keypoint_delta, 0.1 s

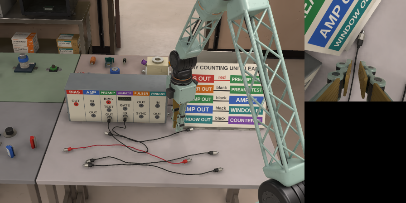R 135 1034 1258, 0 100 0, 43 0 -90, 17. Camera 1087, 1 58 81, 100 -2 0

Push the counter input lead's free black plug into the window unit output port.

R500504501500500500500500500
